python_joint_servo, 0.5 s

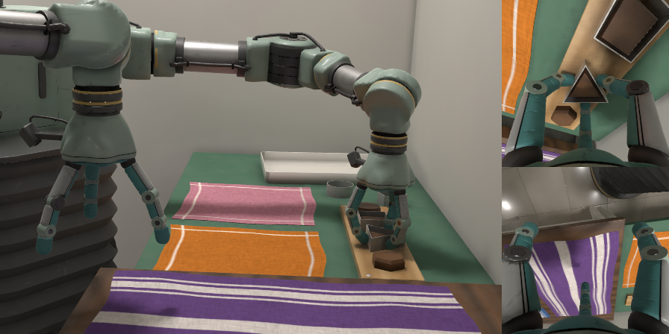R joints 104 29 -98 112 -111 103 139, 441 -99 132, 0 0 -100, 0 100 0, 142, tips 0 -82 147, 71 41 147, -71 41 147. L joints 89 48 -96 72 -120 100 90, 575 390 31, 0 0 -100, -13 99 0, 37, tips 0 27 146, 23 -13 146, -22 -13 146. Torso joints 284. Base. Camera 1137 -652 433, -61 75 -24, 77 64 3
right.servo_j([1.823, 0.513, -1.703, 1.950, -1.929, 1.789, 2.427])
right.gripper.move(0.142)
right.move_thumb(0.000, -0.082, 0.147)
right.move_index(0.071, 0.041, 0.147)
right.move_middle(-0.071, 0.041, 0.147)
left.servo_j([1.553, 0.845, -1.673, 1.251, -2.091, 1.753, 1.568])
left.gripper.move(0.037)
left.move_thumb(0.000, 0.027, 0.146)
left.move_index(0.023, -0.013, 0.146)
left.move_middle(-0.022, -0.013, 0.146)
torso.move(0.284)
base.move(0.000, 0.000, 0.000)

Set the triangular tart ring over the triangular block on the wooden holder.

right.servo_j([1.824, 0.512, -1.703, 1.951, -1.929, 1.790, 2.428])
left.servo_j([1.645, 0.921, -1.694, 1.329, -2.096, 1.838, 1.528])
left.gripper.move(0.059)
left.move_thumb(0.000, 0.042, 0.146)
left.move_index(0.035, -0.021, 0.146)
left.move_middle(-0.037, -0.021, 0.147)
